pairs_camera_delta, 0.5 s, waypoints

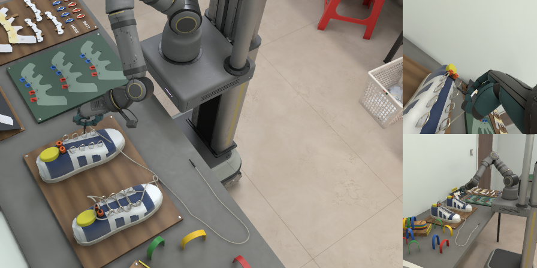R -341 -27 1361, -44 50 75, -88 -8 -46, 0, tips 15 32 90, 16 46 91, 5 38 53. Base. Camera 2103, 9 -55 -83

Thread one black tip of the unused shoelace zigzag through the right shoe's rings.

position x=-4 y=+24 z=+30 rotation rx=+8.3 ry=-13.9 rz=-13.5 thumb thumb_x=+1 thumb_y=+6 thumb_z=-3 index index_x=+1 index_y=-6 index_z=-3 middle middle_x=+0 middle_y=+0 middle_z=+0
